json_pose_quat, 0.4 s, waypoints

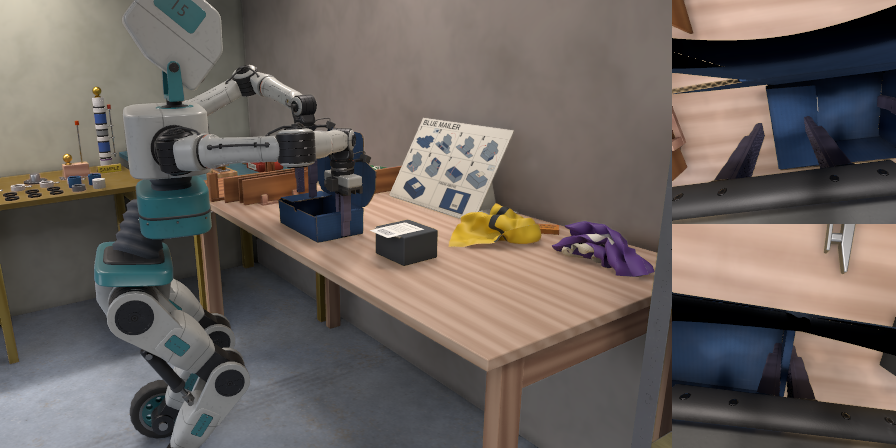R 489 -190 20, 0 0 -100, 22 -98 0, 9. L 441 17 95, -1 1 -100, 23 -97 -1, 65. Base. Camera -41 -1755 536, 30 91 -29, 95 -31 -2
{"right": {"position": [0.489, -0.190, 0.020], "rotation": [0.000, 0.994, 0.108, 0.000], "gripper": 0.009}, "left": {"position": [0.441, 0.017, 0.095], "rotation": [0.003, -0.993, -0.118, 0.002], "gripper": 0.065}, "base": [0.000, 0.000, 0.000]}

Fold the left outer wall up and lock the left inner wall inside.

{"right": {"rotation": [0.000, 0.994, 0.112, 0.000], "gripper": 0.008}, "left": {"position": [0.441, 0.014, 0.059], "rotation": [0.000, -0.993, -0.119, 0.000], "gripper": 0.047}}
